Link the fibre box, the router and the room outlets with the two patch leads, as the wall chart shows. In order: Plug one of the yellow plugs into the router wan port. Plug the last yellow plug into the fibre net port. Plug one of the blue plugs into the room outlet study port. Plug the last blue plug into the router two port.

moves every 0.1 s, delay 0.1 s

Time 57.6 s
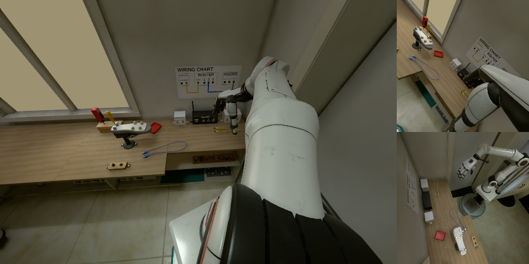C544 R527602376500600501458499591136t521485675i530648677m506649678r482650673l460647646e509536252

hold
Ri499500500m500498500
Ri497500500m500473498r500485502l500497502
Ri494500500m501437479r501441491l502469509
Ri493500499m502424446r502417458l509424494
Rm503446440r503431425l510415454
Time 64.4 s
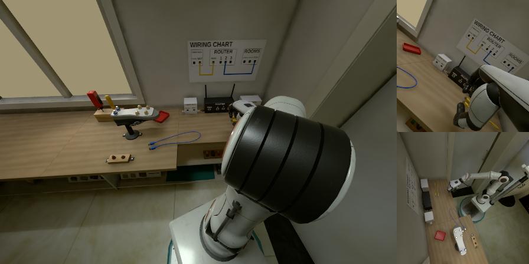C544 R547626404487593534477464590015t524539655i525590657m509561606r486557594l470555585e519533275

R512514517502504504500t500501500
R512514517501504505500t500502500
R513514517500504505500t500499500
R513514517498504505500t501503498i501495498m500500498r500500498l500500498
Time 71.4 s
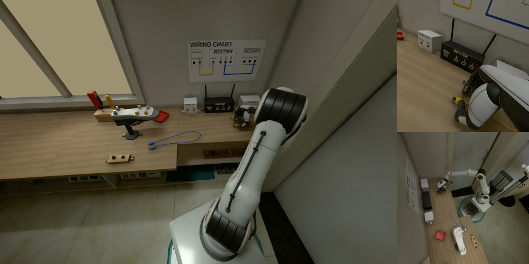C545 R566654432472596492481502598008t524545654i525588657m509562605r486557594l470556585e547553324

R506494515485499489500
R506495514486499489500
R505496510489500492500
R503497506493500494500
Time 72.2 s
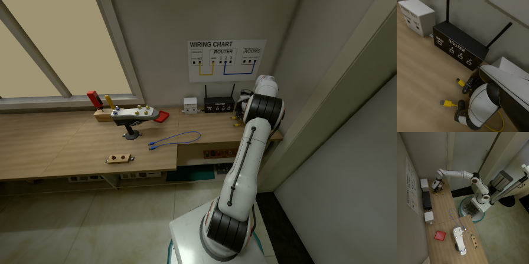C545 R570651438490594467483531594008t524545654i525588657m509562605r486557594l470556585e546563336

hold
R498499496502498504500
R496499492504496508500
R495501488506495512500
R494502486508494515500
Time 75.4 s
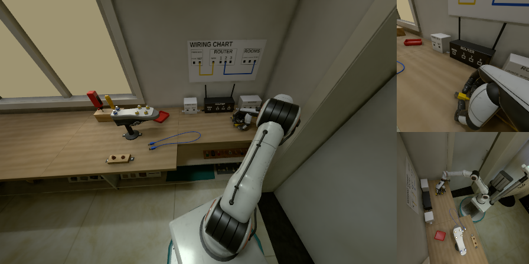C545 R564661429456588483464500593006t525547654i525587656m509562605r486557594l470556585e557565332

Ri501495500
Rt500502500i501495500
Rt500503498i501495498m500500499r500500498l500500499
Rt501510495i502490494m500500496r500500496l500500496
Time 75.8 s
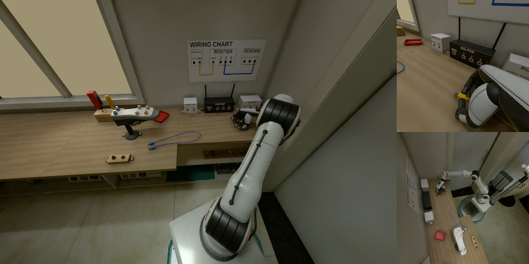C545 R564661429456588483464500593001t525549655i526583657m509562605r486557594l470556584e557565332

Rt502517491i503484490m500499495r500500496l501500496
Rm500500495r500500496l501501496
R500500499t502518492i502485493m500500495r500500496l501501496
Rm500500496r500500496
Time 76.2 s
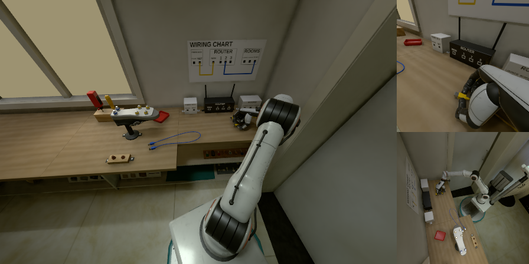C545 R564661429456588483464500593000t524551654i526581655m509562599r486557588l470557579e557565332

Rt503518491m500500496r500501496l500501497
Rm500500496r500501496l500501497
R499499499501500500500m500500496r500501496l500501497
Rm500500496r500501496l500501497
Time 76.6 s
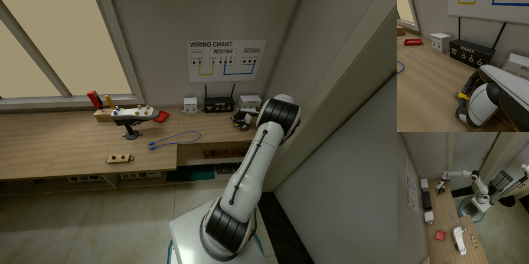C545 R564661429456588483464500593000t525551654i526581655m509562593r486558583l470558575e557565332

hold
R500498499m500502497r499502498l500501498
R500495499
R500491499
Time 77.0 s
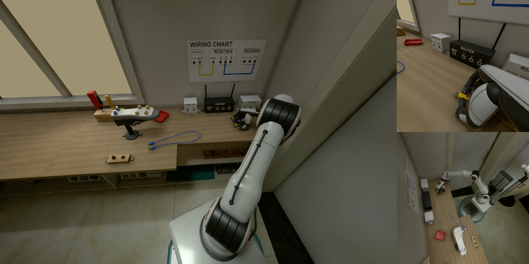C545 R564661429456588484464499593000t525551654i526581655m509563589r486559580l469559572e557564332

R499484500r500502499
R499478500
R499482499
R500493499
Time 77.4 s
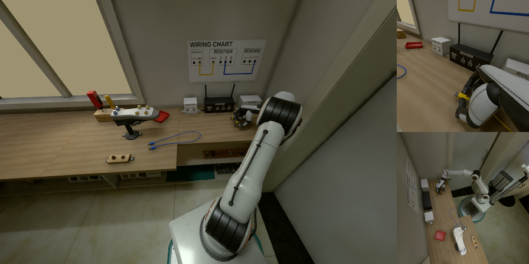C545 R564653429456588484464499593000t525551654i526581655m509563589r486561579l469559572e555562330

R500499499
hold
hold
hold
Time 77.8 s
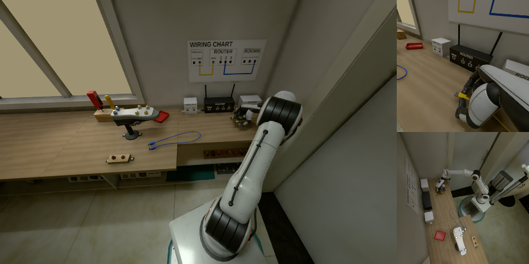C545 R564653429456588484464499593000t525551654i526581655m509563589r486561579l469559572e555562330

R494497499499501500500
R489495499497503500500
R485494500491508501500
R483493501484513501500
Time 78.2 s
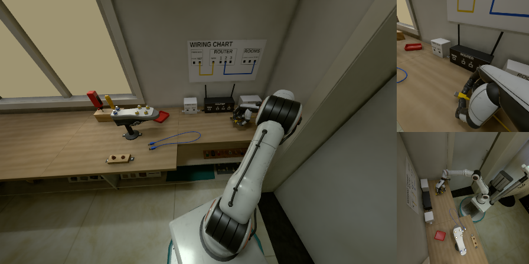C545 R560652429454587481470505595000t525551654i526581655m509563589r486561579l469559572e553560330

R482493502481516500500
R483493502480518498500
R483494502480519496500
R483494502481519494500
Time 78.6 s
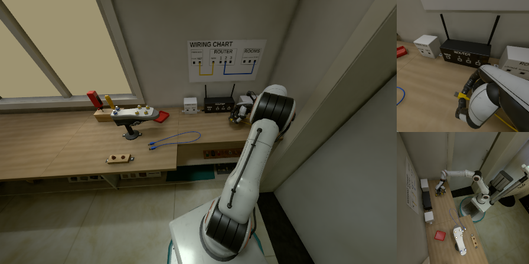C545 R553650429448579469496534594000t525551654i526581655m509563589r486561579l469559572e547558330

R483494501483519491500
R482493501485519488500
R481493501489520485500
R480492501494520483500
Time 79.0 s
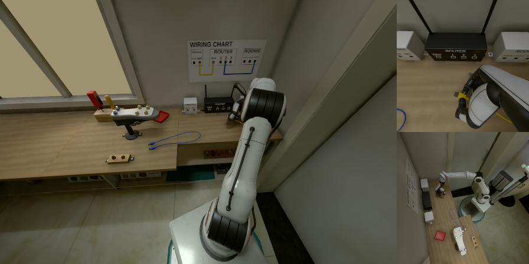C545 R546648430449579465524552582000t525551654i526581655m509563589r486561579l469559572e541555330

R479492500497520482500
R479493500499520481500
R479494501500520481500
R479494502500520481500
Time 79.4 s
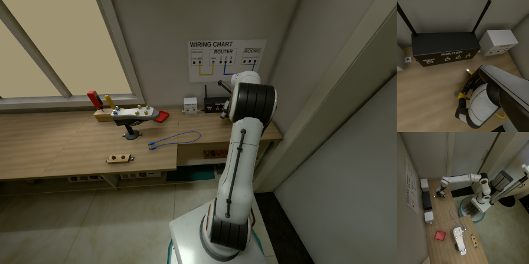C545 R538645431463590478565542563000t525551654i526581655m509563589r486561579l469559572e527547322

R479495502503519482500
R479497502508519482500
R480497502512519484500
R481498502515518487500
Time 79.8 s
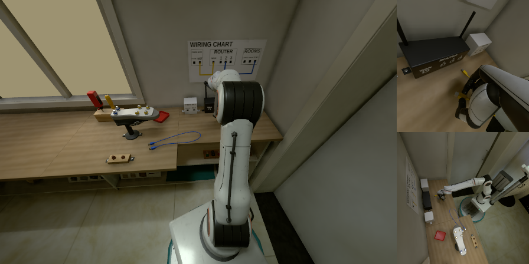C545 R531644434483598497589517543000t525551654i526581655m509563589r486561579l469559572e518544319

R482499502517518489500
R482501502519518491500t503518490i502486494
R482503503520517493500
R482504504520516495500
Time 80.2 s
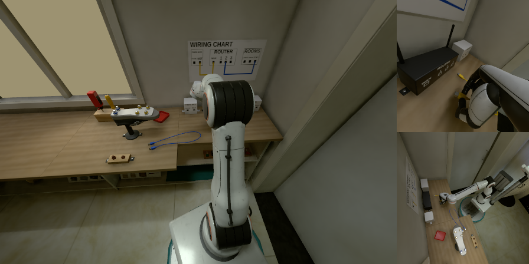C545 R524644437499596527598496519000t525551654i526581655m509563589r486561579l469559572e511543316

R484504505517514497500
R487504506513511498500
R491504506508507499500
R494503505
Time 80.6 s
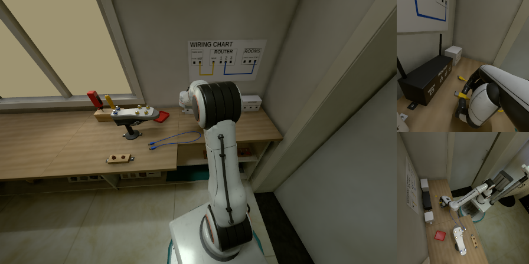C545 R518646441508589545600490501000t525551654i526581655m509563589r486561579l469559572e506546320

R497501503
hold
hold
hold
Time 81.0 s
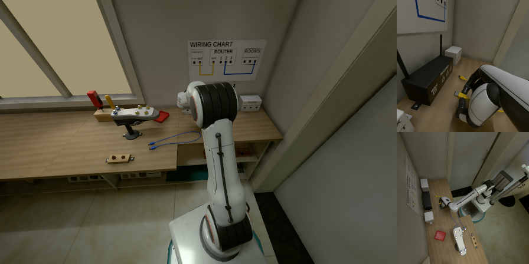C545 R517646442508589546600490500000t525551654i526581655m509563589r486561579l469559572e505546321

hold
hold
R501499499
hold
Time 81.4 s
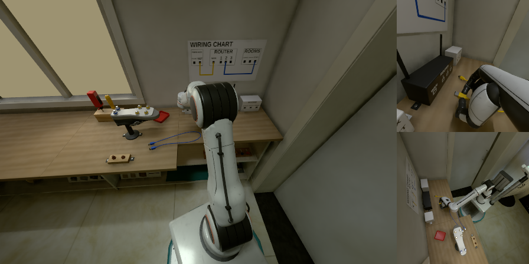C545 R518646442508589545600490501000t525551654i526581655m509563589r486561579l469559572e506546321

R501499500
hold
hold
R501503504
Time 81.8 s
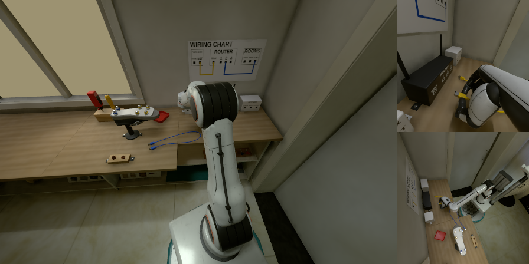C545 R518646442508589545600491501000t525551654i526581655m509563589r486561579l469559572e506546321

R502507510499500499500
R502512516
R502514521499499499500
R502513523499499498500
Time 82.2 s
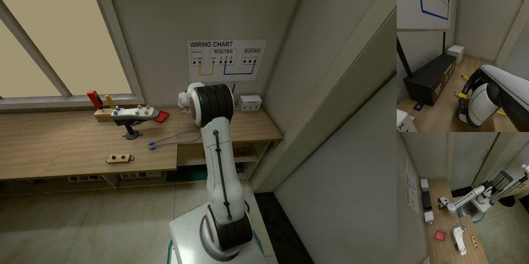C545 R519651449509589544599489501000t525551654i526581655m509563589r486561579l469559572e504551328

R502509523
R501504518
R500501510
R500499504
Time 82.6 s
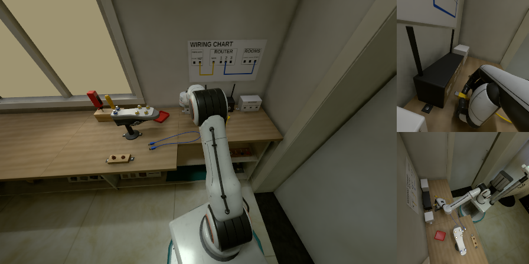C545 R519654457510590543599488501000t525551654i526581655m509563589r486561579l469559572e503557334

hold
hold
hold
R500498501498499500500
R500496504494499499500
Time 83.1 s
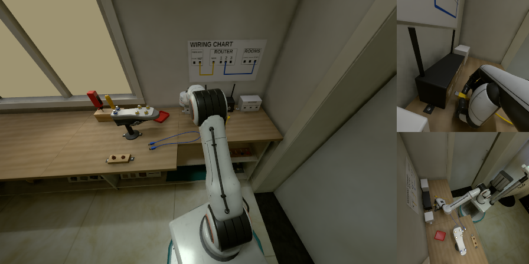C545 R519654457510590543599488502000t525551654i526581655m509563589r486561579l469559572e504557335

R500495506491500499500
R499496505491500500500
R500497504493500500500
R500498503
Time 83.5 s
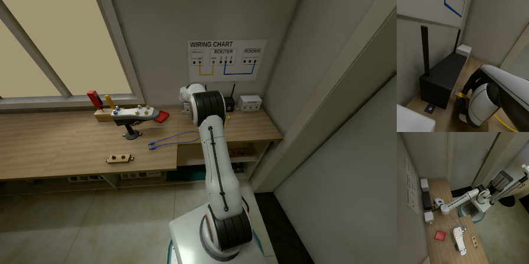C545 R519653459511594532599487504000t525551654i526581655m509563589r486561579l469559572e503562339

R500499503
R500499504
R500499504
R499498505
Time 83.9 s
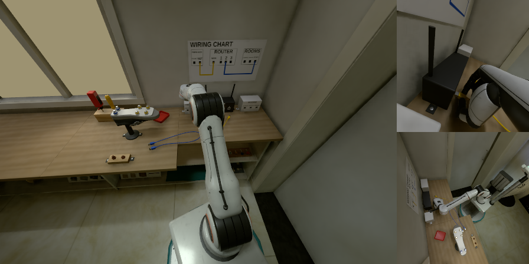C545 R519653460511595530599487504000t524551654i526581655m509563589r486561579l469559572e503563341

R500499499
hold
hold
hold
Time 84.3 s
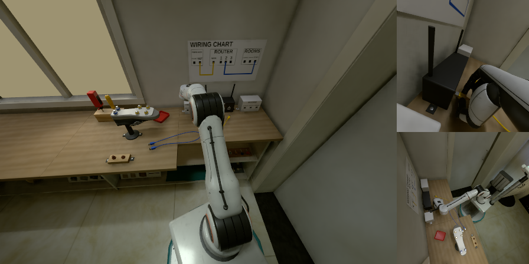C545 R519653460511595531599487504000t525552653i526581656m509563589r486561579l469559572e503563340

hold
hold
R499497496502500500500
R498496493503500500500
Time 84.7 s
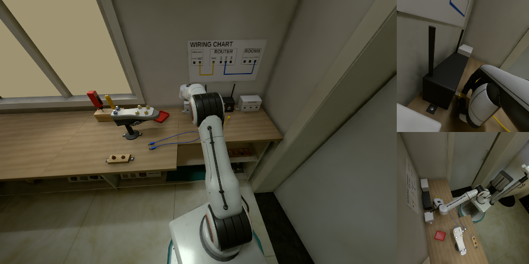C545 R519653460511595531599487504000t525551653i526581656m509563589r486561579l469559572e503562339

R499497493
hold
hold
hold
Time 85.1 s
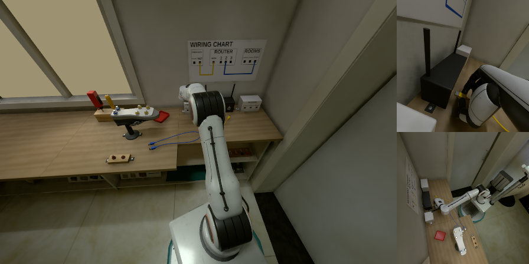C545 R518652458511594533599487504000t525551653i526581656m509563589r486561579l469559572e503561338

hold
R500500499501500500500
R500501500501499499500t504518490
R500500501498499499500
R500499503496500500500
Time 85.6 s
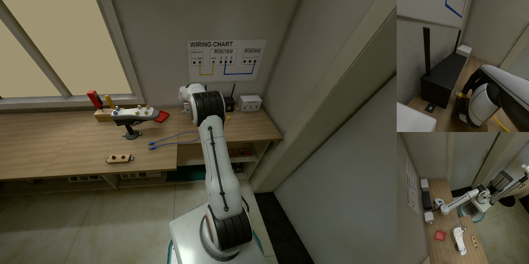C545 R518653459511594533599486505000t525552653i526581656m509563589r486561579l469559572e503561338

R501498504497500500500
R500498504
R500499503
R500499504
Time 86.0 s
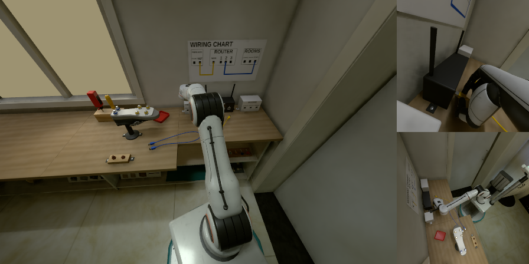C545 R518652460511595530599486505000t526552653i526582656m509563589r486561579l469559572e503563340

R500499499
hold
hold
hold
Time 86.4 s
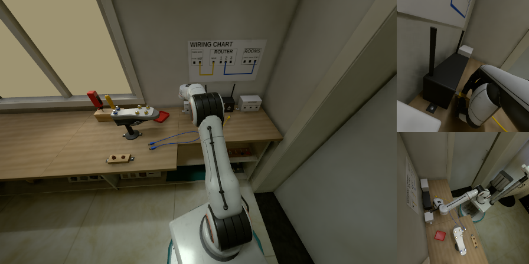C545 R518653460511595530599486505000t526552653i526582656m509563589r486561579l469559572e503563340

hold
hold
R502502497502500500500
R504505494504500500500
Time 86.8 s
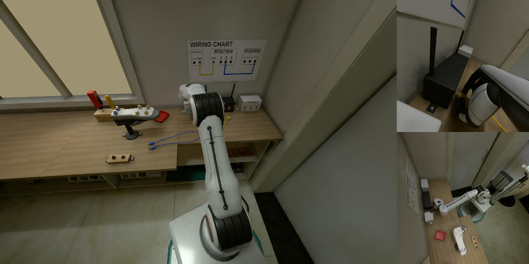C545 R518653460511595530599486505000t526552653i526582656m509563589r486561579l469559572e503562340

R504504495503500500500
hold
hold
hold
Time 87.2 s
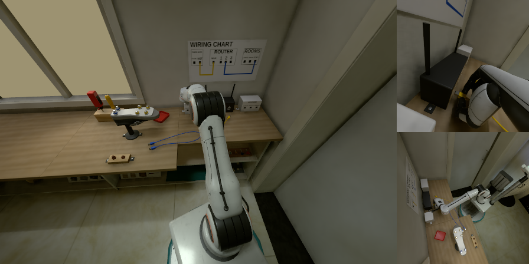C545 R519654459511593534599486505000t526552653i526582656m509563589r486561579l469559572e503561338

hold
R500500498498497497500
R500500498496495495500
R500499499495497496500
R500497502494499498500
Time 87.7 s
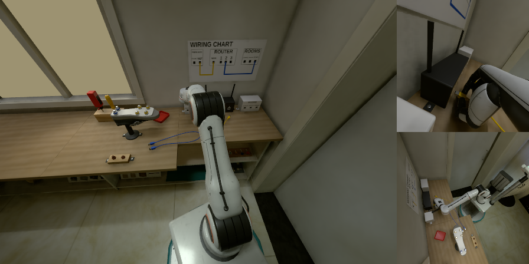C545 R519654459514594531598483509000t526552653i526582656m509563589r486561579l469559572e503561339

R500498504
R500499504
R500499503
R500498504
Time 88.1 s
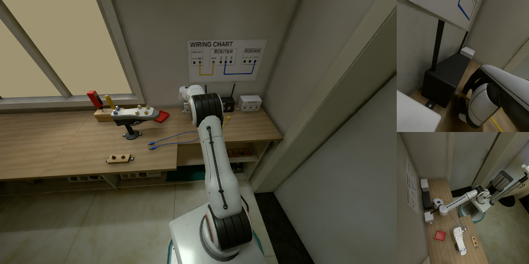C545 R519654460515595526598481511000t526552653i526582656m509563589r486561579l469559572e502564341

R500499504
R500500504
R500500504t503517491i503485492
R500499505
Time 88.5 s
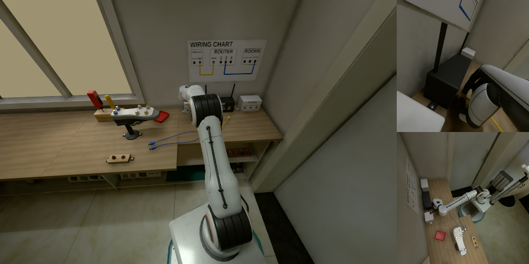C545 R519654462515595526598481511000t526552653i526582656m509563589r486561579l469559572e502566342

R500499505
R500499499
hold
hold
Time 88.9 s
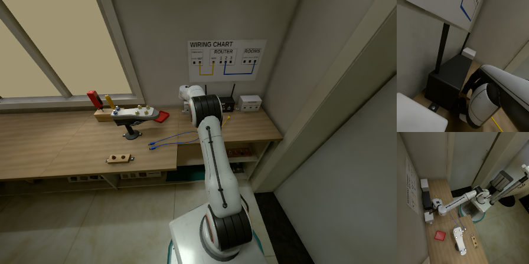C545 R519654462515595526598481511000t525552653i526581656m509563589r486561579l469559572e502566342

hold
R500499499
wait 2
R500499501500502500500
R499499503499503500500
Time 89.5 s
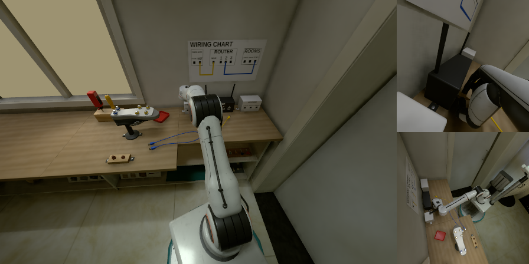C545 R519654462515595526598482510000t525552653i526581656m509563589r486561579l469559572e502566343

R498499505499503500500
R498499506499503500500
R498499507
R498499507499502500500
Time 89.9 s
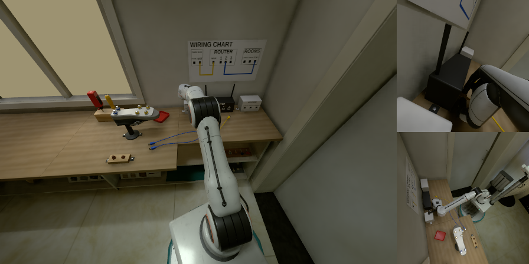C545 R519654463516596524598482505000t524552653i526582656m509563589r486561579l469559572e501569345

R499499506
R499498507
R499498508t503516493i503483491
R499498508
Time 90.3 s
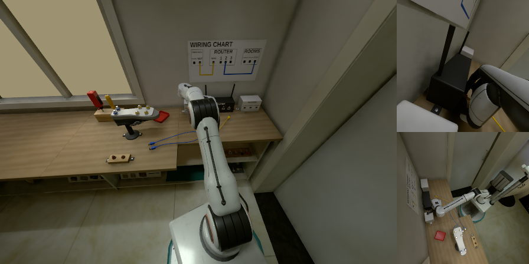C544 R518654465516596523598482504000t523553652i526582656m509563589r486561579l469559572e501572347

R499498508
R499498508500499499500
hold
hold
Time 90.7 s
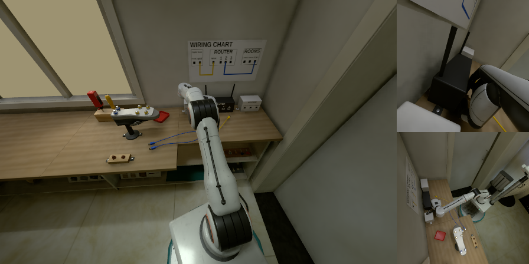C544 R518654466517596524598482503000t520553652i525582656m509563589r486561579l469559572e501573348

R499498502
R500498498
R500498498
hold
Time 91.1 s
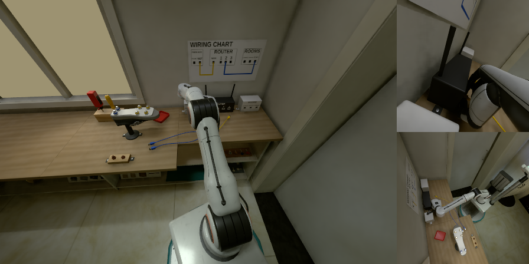C545 R518654464517596524598482504000t522553652i526582656m509563589r486561579l469559572e501572347

hold
R500498498
R500498497
hold
hold
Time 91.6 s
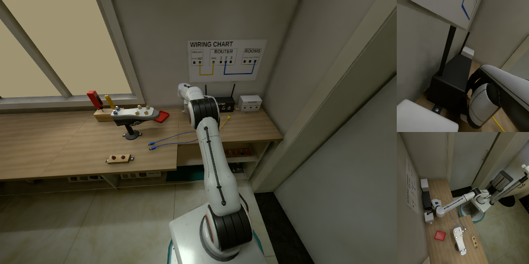C545 R518654464517596524598482505000t523553652i526582656m509563589r486561579l469559572e501571346

R500499499
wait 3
R500499499
hold
hold
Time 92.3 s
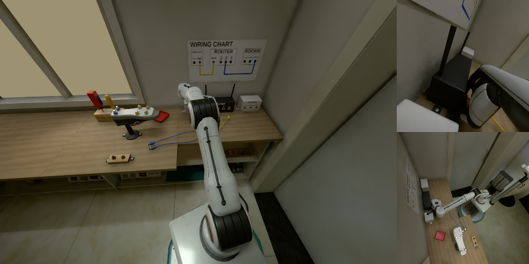C545 R518654464517596524598482504000t522553652i526582656m509563589r486561579l469559572e501572346

hold
Rt502511495i502487493
R500498498t501503499i501496499
R500498497t500499500i500501500
Rt500499500
Rt500499499i500501499
Rt500498499i500502499
Rt500496500i500503499
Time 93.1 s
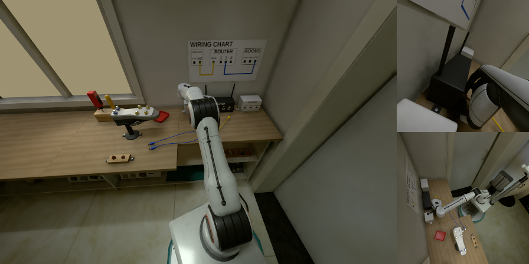C545 R518654464517596524598482504003t522550652i525585657m509563589r486561579l469559572e501571346

hold
Rt500498501i499502500m500499503r500499502l500499502
Rt501499501m500499508r500498506l500498505
Rt502499501m500498510r500498505
